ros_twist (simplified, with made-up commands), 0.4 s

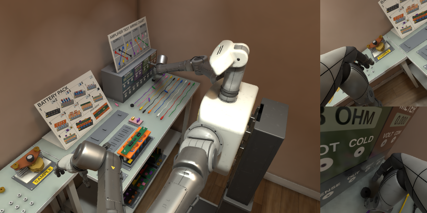R 720 -706 43, 18 8 -98, 41 -91 0, 27, tips 14 20 134, 17 81 135, 7 47 80, -11 43 71. L 464 400 248, 0 0 -100, -100 0 0, 104, tips 9 10 133, 25 -112 135, 7 -113 135, -11 -113 131. Base. Camera -19 739 1013, 33 -71 -62, -89 -46 5

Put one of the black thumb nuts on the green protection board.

right_twist: {linear: {x: 0.009, y: 0.003, z: -0.045}, angular: {x: 0.00, y: 0.00, z: 0.00}}
right_gripper: {position: 0.019}
right_thumb: {thumb_x: 0.000, thumb_y: 0.012, thumb_z: -0.001}
right_index: {index_x: -0.002, index_y: -0.009, index_z: -0.001}
right_middle: {middle_x: 0.000, middle_y: 0.000, middle_z: 0.000}
right_ring: {ring_x: 0.000, ring_y: 0.000, ring_z: 0.000}
left_twist: {linear: {x: 0.000, y: 0.000, z: 0.000}, angular: {x: 0.00, y: 0.00, z: 0.00}}
left_gripper: {position: 0.104}
left_thumb: {thumb_x: 0.000, thumb_y: 0.000, thumb_z: 0.000}
left_index: {index_x: 0.000, index_y: 0.000, index_z: 0.000}
left_middle: {middle_x: 0.000, middle_y: 0.000, middle_z: 0.000}
left_ring: {ring_x: 0.000, ring_y: 0.000, ring_z: 0.000}
cmd_vel: {linear: {x: 0.000, y: 0.000}, angular: {z: 0.000}}
